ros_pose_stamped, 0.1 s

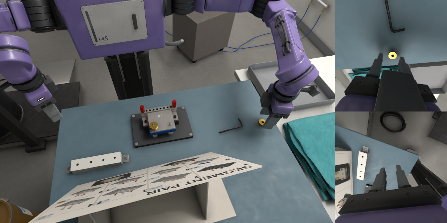R 400 -222 1043, 0 0 -100, -88 -48 0, 30. L 504 433 945, 0 0 -100, -95 31 0, 46. Base. Camera 817 40 1537, -57 10 -81, 21 98 -2
right_pose: {position: {x: 0.3998, y: -0.2220, z: 1.0427}, orientation: {x: 0.859, y: -0.512, z: 0.001, w: 0.002}}
right_gripper: {position: 0.0297}
left_pose: {position: {x: 0.5038, y: 0.4327, z: 0.9446}, orientation: {x: -0.586, y: 0.811, z: 0.002, w: 0.001}}
left_gripper: {position: 0.0458}
base: {forward: 0.0000, left: 0.0000, turn_left: 0.000}

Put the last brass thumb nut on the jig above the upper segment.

right_pose: {position: {x: 0.3997, y: -0.2221, z: 1.0427}, orientation: {x: 0.859, y: -0.512, z: 0.001, w: 0.002}}
left_pose: {position: {x: 0.5020, y: 0.4319, z: 0.9425}, orientation: {x: -0.585, y: 0.811, z: 0.002, w: 0.001}}
